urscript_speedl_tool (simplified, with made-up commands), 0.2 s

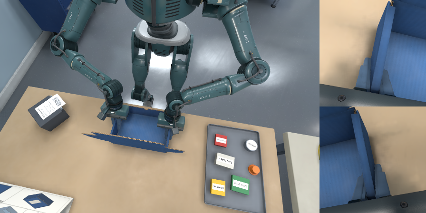R -197 728 229, -8 89 -44, -98 0 18, 9. L 45 736 184, -7 90 -42, -98 0 18, 9. Base. Camera 757, 1 91 41, 100 -1 0

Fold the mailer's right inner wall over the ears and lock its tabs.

right: speedl(in_tool([-0.019, 0.002, 0.047, 0.00, 0.01, 0.01]), a=5)
right: rq_move(237)
left: speedl(in_tool([0.000, 0.000, 0.000, 0.00, 0.00, 0.00]), a=5)
left: rq_move(255)
set_base([0.000, 0.000, 0.00])
